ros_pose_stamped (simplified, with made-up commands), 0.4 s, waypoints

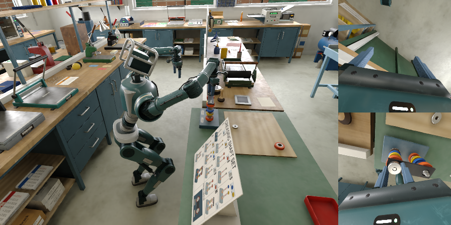R 483 -189 190, 0 0 -100, -3 -100 0, 34. L 413 284 161, 0 0 -100, 0 100 0, 110. Base. Camera -134 -1245 807, 24 81 -54, 95 -31 -4
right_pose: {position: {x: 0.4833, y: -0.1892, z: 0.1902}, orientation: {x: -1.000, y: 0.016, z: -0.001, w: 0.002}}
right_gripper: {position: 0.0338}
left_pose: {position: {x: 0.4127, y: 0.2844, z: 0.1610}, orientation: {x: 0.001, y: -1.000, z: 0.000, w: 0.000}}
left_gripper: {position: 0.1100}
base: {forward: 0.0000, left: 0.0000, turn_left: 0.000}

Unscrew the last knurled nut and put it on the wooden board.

right_pose: {position: {x: 0.4824, y: -0.1894, z: 0.1903}, orientation: {x: -0.903, y: -0.430, z: 0.000, w: 0.002}}
right_gripper: {position: 0.0219}
left_pose: {position: {x: 0.4124, y: 0.2843, z: 0.1612}, orientation: {x: 0.001, y: -1.000, z: 0.000, w: 0.000}}
base: {forward: -0.0001, left: 0.0002, turn_left: 0.000}
